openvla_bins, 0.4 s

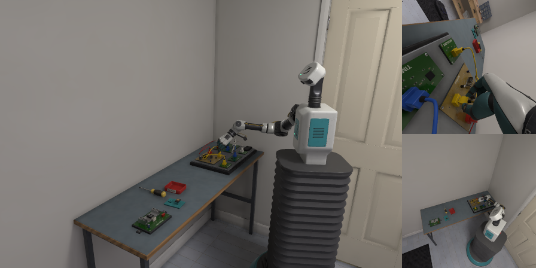R 143 126 2194, -45 76 47, -53 20 -83, 6, tips 15 32 124, 15 61 126, 7 46 63, -10 43 55, -22 42 51. Base. Camera 888, 1 -95 -31

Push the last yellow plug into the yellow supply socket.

127 128 128 101 140 86 0 128 129 128 128 128 128 128 128 128 128 128 128 128 128 128 128 128 128
